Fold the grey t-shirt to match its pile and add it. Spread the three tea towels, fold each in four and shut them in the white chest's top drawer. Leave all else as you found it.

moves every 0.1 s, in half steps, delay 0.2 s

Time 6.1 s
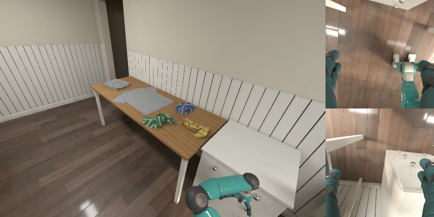C532 R693691301500600500418500558126t500425646i512574647m488574647e746647250 L615718342499600499582500443126t500575645i512426647m488426647e545654319

hold
R500498500 L500496500
R500490500e502506506 L500490500e498496501
R499480498e502506512 L500480500e497490503
R500470500e501496510 L500472500e496486506
R500464500e498486507 L499464498e494484508
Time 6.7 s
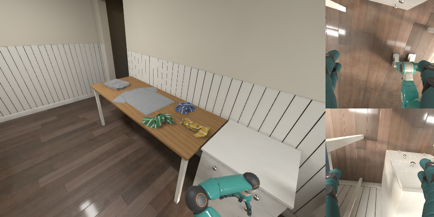C532 R693689301500600500418500558126t500425646i512574647m488574647e746648250 L615716342499600500582500443126t500575645i512426647m488426647e545653319

R500456500e496480506 L500456500e495484510
R499450498502500499500e494476506 L500450500e496486512
R500452500e493474504 L500452500500500500500e497484509
R500458500e492472503 L500458500e498470501
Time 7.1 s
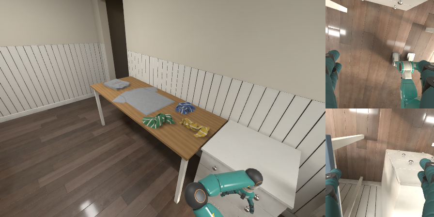C532 R693679301500600501418499558126t500425646i512574647m488574647e746644252 L615706342499600500582500443126t500575645i512426647m488426647e544649321

R500464500e494472502 L500464500e499456492
R500466500e494472502 L500464500e500446487
R500462500e494470502 L500462500502500499500e502442487
R500458500e494468502 L500458500e502438487
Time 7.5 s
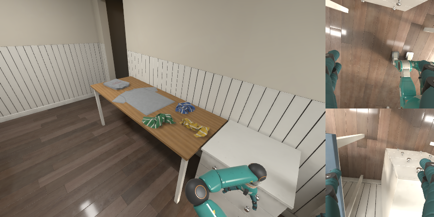C532 R693670301500600501418499558126t500425646i512574647m488574647e745638252 L615697342499600500582500443126t500575645i512426647m488426647e544640320

R500456500e494464500 L500456500e504436486
R500458500499500498500e494462500 L502458499e506436485
R500456500e493464498 L500458500e506440487
R500458500e495464497 L500458500e504442488
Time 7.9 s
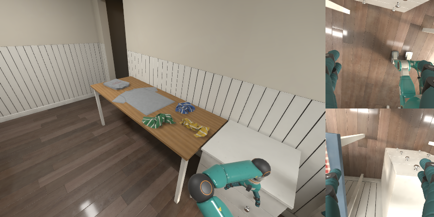C532 R693661301500600501418500558126t500425646i512574647m488574647e743630252 L615688342500600501582501443126t500575645i512426647m488426647e545627317

R499456498e495464497 L500456500e504440486
R499458498e494462496 L500456500e506438485
R500460500502500499500e494462496 L500460500e506440485
R500458500e494462494 L500458500e506440485
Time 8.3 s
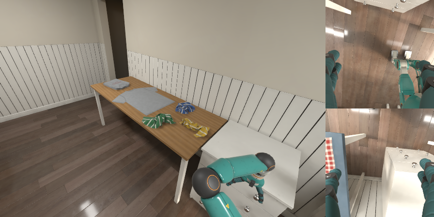C532 R693651301501600501418500558126t500425646i512574647m488574647e742622252 L615678342500600501582501443126t500575645i512426647m488426647e546613314

R498458501e492462494 L500458500502500499500e506438485
R499456498e491458492 L500456500e507434483
R499456498e491458491 L500456500e511430482
R499458498e488458489 L502458499e513430481
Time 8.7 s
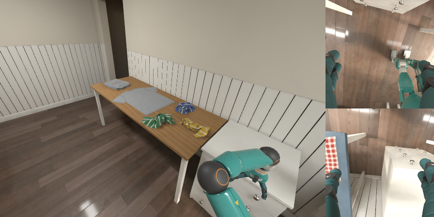C532 R693642301501600501418500558126t500425646i512574647m488574647e740614250 L615669342500600501582501443126t500575645i512426647m488426647e548600311

R500460500e487458487 L502460499e515430480
R500458500e485458486 L500458500e514430479
R500458500e482458485 L500458500e517430475
R500462500e480464485 L499462498e520434477
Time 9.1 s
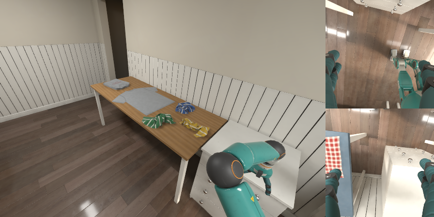C532 R693634301501600501418500558126t500425646i512574647m488574647e738607248 L615661342500600501582501443126t500575645i512426647m488426647e551588308

R500472500e480470484 L500470500e522440478
R501478502e477472480 L503478501e527446479
R503490503498500501500e479486486 L503490501498500501500e527462485
R504500505e486502496 L501500502e518482496
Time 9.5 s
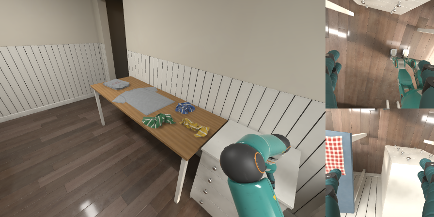C532 R692626301501600502418500558126t500425646i512574647m488574647e734598245 L615653342500600501582501443126t500575645i512426647m488426647e555574303

R504510505497500503500e497514503 L499508503498500501500
hold
hold
L499494498500500500500
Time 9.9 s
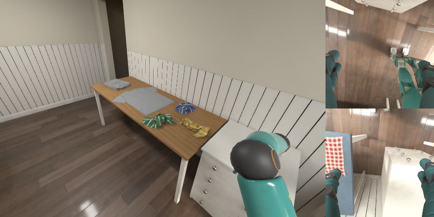C532 R693627302499600499418500558126t500425646i512574647m488574647e731598244 L615654343499600499582501443126t500575645i512426647m488426647e560569301

R499494496501500497500
E509506
E532521
E564541
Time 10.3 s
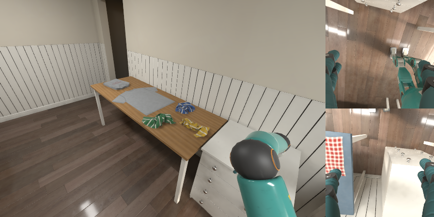C532 R693626301500600500418500558126t500425646i512574647m488574647e731598244 L615653343499600499582501443126t500575645i512426647m488426647e560569301

E589557
E597562
E583553
E553534
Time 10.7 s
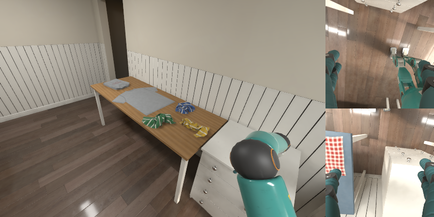C532 R693626301500600500418500558126t500425646i512574647m488574647e731598244 L615653343499600499582501443126t500575645i512426647m488426647e560569301

hold
hold
hold
hold
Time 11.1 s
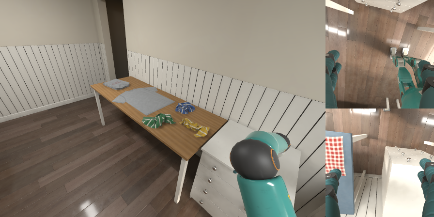C532 R693626301500600500418500558126t500425646i512574647m488574647e731598244 L615653343499600499582501443126t500575645i512426647m488426647e560569301

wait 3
B500501500
B500502500
B500504500
B501506499
B501507499
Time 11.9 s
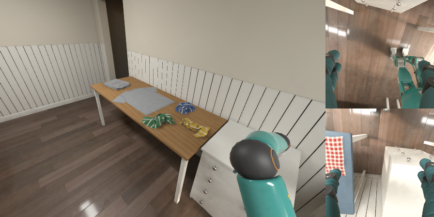C532 R693626302500600500418500558126t500425646i512574647m488574647e730598244 L615653343499600499582501443126t500575645i512426647m488426647e559569302

B501508499
B501510499
B501511499
B501513499
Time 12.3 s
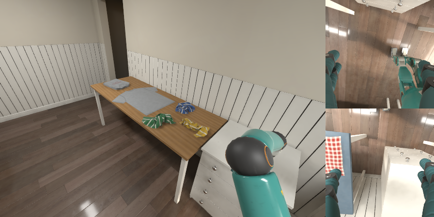C532 R691626303500600500418500558126t500425646i512574647m488574647e728598246 L613653345499600499582501443126t500575645i512426647m488426647e557569303

B501514499
B502516498
B502517498
B502518498
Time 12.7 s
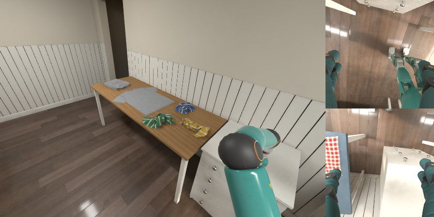C532 R686626307500600500419500558126t500425646i512574647m488574647e723598250 L609653349499600499582501442126t500575645i512426647m488426647e552569309

B502520498
B502521498
B502522498
B502524497
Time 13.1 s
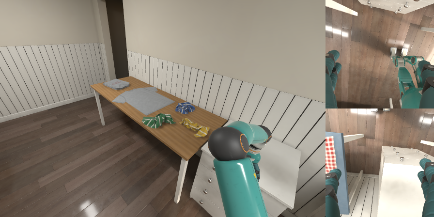C532 R681626312500600500419500559126t500425646i512574647m488574647e717598255 L604653354499600499581501442126t500575645i512426647m488426647e546569315

B503525497
B503526497
R500500502 B503527497
B503528497
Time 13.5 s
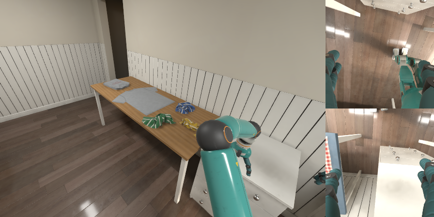C532 R675626318500600500419500559126t500425646i512574647m488574647e711598260 L598653361499600500581501441126t500575645i512426647m488426647e541569320

B503529497
B503531497
B503532497
B503533497
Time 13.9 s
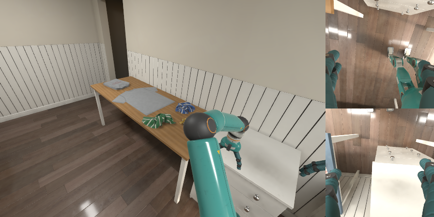C532 R665626327500600500420500560126t500425646i512574647m488574647e700598269 L589653370499600500580501440126t500575645i512426647m488426647e530569332

B503533497
B504534496
B504535496
B504536496
